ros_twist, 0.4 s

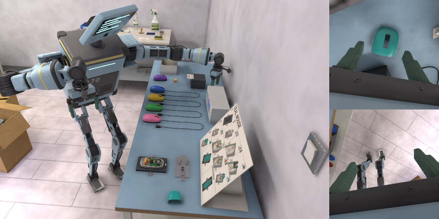R 464 -249 1052, 0 0 -100, 0 -100 0, 110. L 427 764 874, -1 0 -100, 26 -97 0, 76. Base. Camera 1439 -584 1699, -64 54 -54, 63 78 3

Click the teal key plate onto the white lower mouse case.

right_twist: {linear: {x: 0.000, y: 0.000, z: 0.000}, angular: {x: 0.00, y: 0.00, z: 0.00}}
right_gripper: {position: 0.110}
left_twist: {linear: {x: -0.002, y: -0.006, z: -0.078}, angular: {x: 0.00, y: 0.00, z: -0.03}}
left_gripper: {position: 0.076}
cmd_vel: {linear: {x: 0.000, y: 0.000}, angular: {z: 0.000}}
